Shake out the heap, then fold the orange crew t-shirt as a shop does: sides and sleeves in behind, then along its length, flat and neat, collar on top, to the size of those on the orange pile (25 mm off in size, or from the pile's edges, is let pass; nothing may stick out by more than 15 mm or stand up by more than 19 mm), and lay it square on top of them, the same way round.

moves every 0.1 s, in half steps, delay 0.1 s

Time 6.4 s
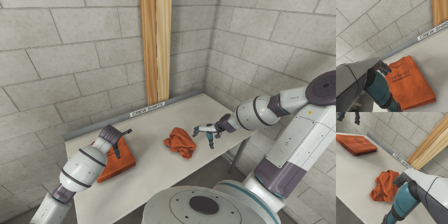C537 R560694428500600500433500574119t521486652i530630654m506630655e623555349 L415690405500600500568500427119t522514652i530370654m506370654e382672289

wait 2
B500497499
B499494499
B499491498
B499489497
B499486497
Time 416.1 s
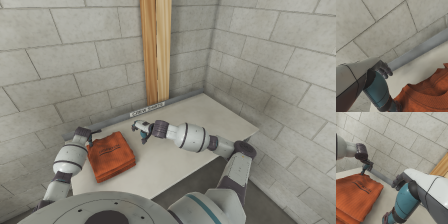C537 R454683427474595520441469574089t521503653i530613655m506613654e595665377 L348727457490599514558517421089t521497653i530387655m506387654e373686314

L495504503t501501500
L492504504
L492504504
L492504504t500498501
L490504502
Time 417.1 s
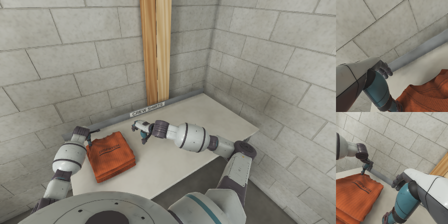C537 R455683427474595520441468574089t521503653i530613655m506613654e595665377 L345727459490599513559517421091t523499653i530387655m506387654e374684315

L494502500t498495500
hold
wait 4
L494502500
Lt498498500
L493502502
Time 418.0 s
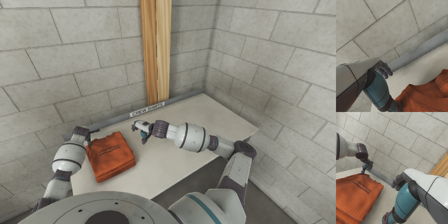C537 R454683427474595520441468574089t521503653i530613655m506613654e595665377 L345727459490599514558517421089t522496653i530387655m506387654e374684315

L492504501
hold
L494504500
L494502500
hold
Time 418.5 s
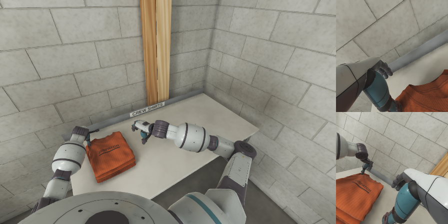C537 R455683427474595520441468574089t521503653i530613655m506613654e595665377 L344727459490599514559517421089t521497653i530387655m506387654e374684316

Lt499498500
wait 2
Lt499499500
L500496500
L500480500
L498462499
L501444498
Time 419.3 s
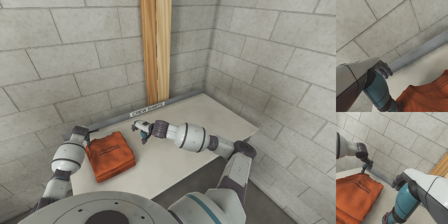C537 R454683427474595520441469574089t521503653i530613655m506613654e595665377 L343726459490599514559517421089t521496653i530387655m506387654e373683316

L505438491t500501500
L511436481t501501500e473492485
L514440465e466500472
L517442452
L521448444
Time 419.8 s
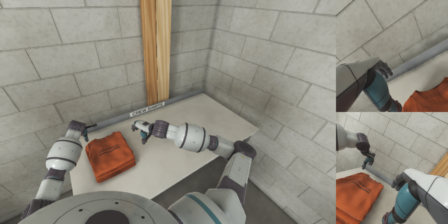C537 R455683427474595520441469574089t521503653i530613655m506613654e595665377 L345710455489598514558518421089t521497653i530387655m506387654e367681312

L521458442500502500500
L521464442501504498500
L522470443501504498500
L522474443503506500500
L521474442503506500500e470516451
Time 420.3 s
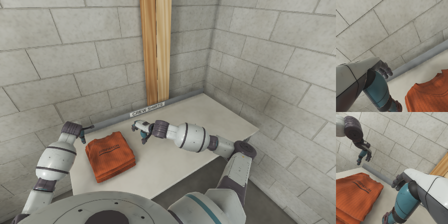C537 R454683427474595520441468574089t521503653i530613655m506613654e595665377 L350699440489598517557520420089t521497653i530387655m506387654e359687301

L522474440503506500500e470512451
L523474438504506498500e472514453
L525478437503506497500
L523478436501506498500
L526476435503506500500
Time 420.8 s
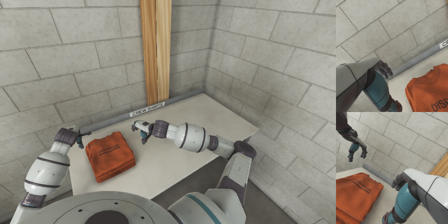C537 R454683427474595519441469574089t521503653i530613655m506613654e595665377 L356692424490597522552523418089t521497653i530387655m506387654e352692288

L526480433503506500500
L527482431504506498500
L528484430504506498500e480510443
L528488430503506500500
L528486427503506500500
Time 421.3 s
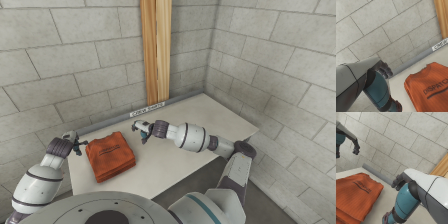C537 R454683427474595520441468574089t521503653i530613655m506613654e595665377 L362687407491596526548527417089t521497653i530387655m506387654e347696274

L529490425501506498500
L531492424503508500500
L529496425503508500500
L528496430504506498500e485504440
L524496441
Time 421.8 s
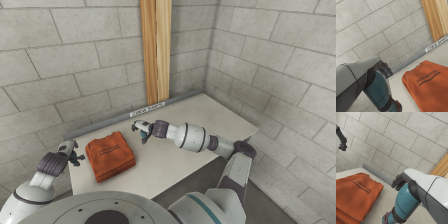C537 R454683427474595520441468574089t521503653i530613655m506613654e595665377 L370684387492595531543531415089t521497653i530387655m506387654e342699259

L519500453501504498500
L513502469
hold
L501500498
hold
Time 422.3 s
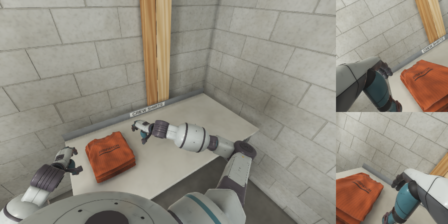C537 R454683427474595520441468574089t521503653i530613655m506613654e595665377 L374683377494594533541532415089t521497653i530387655m506387654e340700249

L500500500
hold
hold
L500498497
hold
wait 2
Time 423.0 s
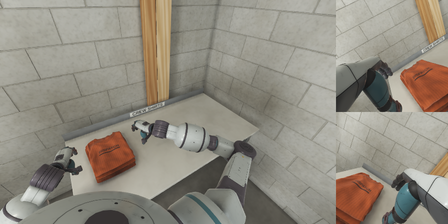C537 R454683427474595520441469574089t521503653i530613655m506613654e595665377 L374683376494594532541532415089t521497653i530387655m506387654e340700249

hold
hold
hold
hold
hold
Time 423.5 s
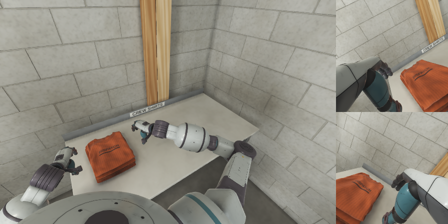C537 R454683427474595520441469574089t521503653i530613655m506613654e595665377 L374683376494594532541532414089t521497653i530387655m506387654e340700249

hold
hold
hold
hold
hold
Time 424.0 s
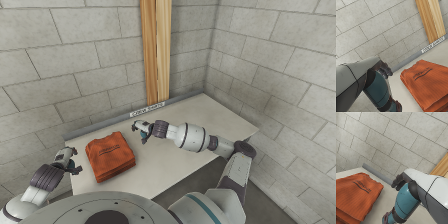C537 R454683427474595520441469574089t521503653i530613655m506613654e595665377 L374683376494594532541532414089t521497653i530387655m506387654e340700249

done
